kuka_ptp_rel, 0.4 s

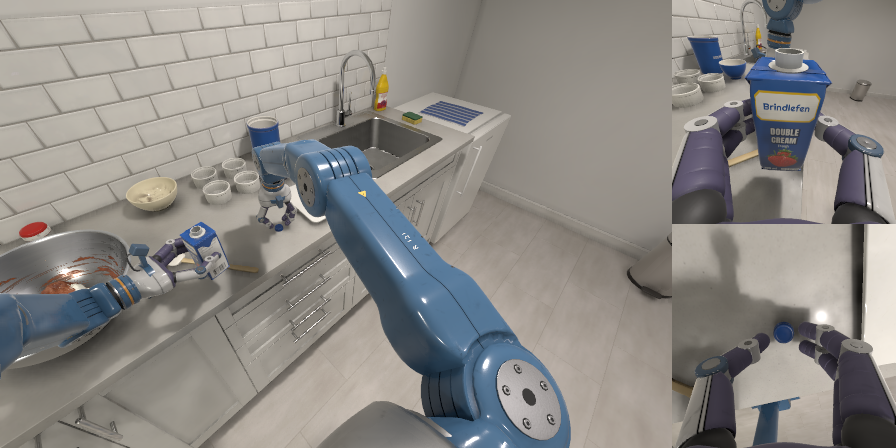R joints 109 15 42 -5 -59 92, 719 -380 32, 11 -3 -99, -24 -97 0, 32, tips 0 -25 146, 12 24 147, -12 25 147. L joints 117 -19 76 110 -71 -50, 643 -142 143, 17 -97 -17, -99 -17 0, 49, tips 0 34 145, 12 -32 146, -12 -32 146. Torso joints 746. Camera 141 -59 614, 52 -52 -68, -70 -72 1

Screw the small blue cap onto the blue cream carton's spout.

R: PTP_REL {A1 -2.69, A2 -0.20, A3 -2.55, A4 0.86, A5 -0.19, A6 -0.46}
R: GRIP(5.4)
R: SET_thumb({thumb_x 0.0, thumb_y 2.4, thumb_z -0.1})
R: SET_index({index_x 0.0, index_y -1.9, index_z 0.0})
R: SET_middle({middle_x 0.0, middle_y -2.4, middle_z -0.1})
L: PTP_REL {A1 -0.21, A2 0.04, A3 -0.36, A4 -0.12, A5 0.12, A6 0.19}
L: GRIP(34.4)
